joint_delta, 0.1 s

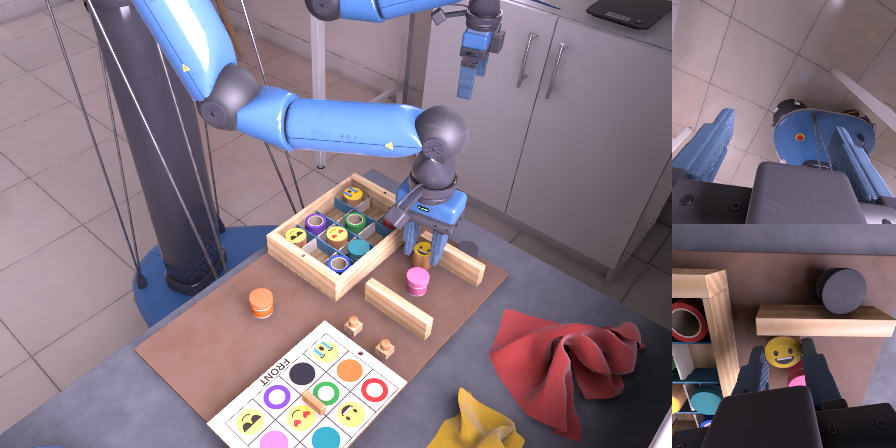R joints -6 18 81 0 -98 -79, 544 -169 810, 0 0 -100, 100 -9 0, 35. L joints 12 10 100 0 -110 -12, 481 300 855, 0 0 -100, 0 -100 0, 94. Torso joints 693. Base. Camera 702 -821 1490, -31 65 -69, 90 43 0

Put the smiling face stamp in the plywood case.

R500503539500457500498 B500500500
